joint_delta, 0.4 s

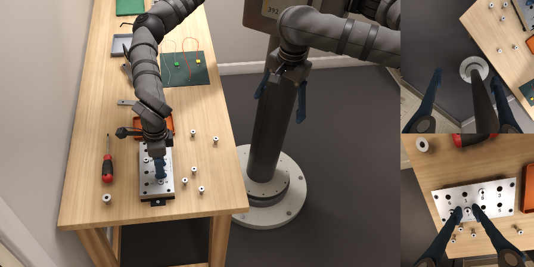R joints 71 21 -74 65 106 -111 131, 644 -145 53, 0 0 -100, -80 -59 0, 26. L joints 101 36 -91 122 -115 109 -142, 402 104 232, 0 0 -100, -22 -98 0, 124. Camera 1118 259 916, -57 -32 -75, -50 87 0

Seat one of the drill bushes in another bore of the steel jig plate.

R497500500499495504497486 L500500500499500500499500
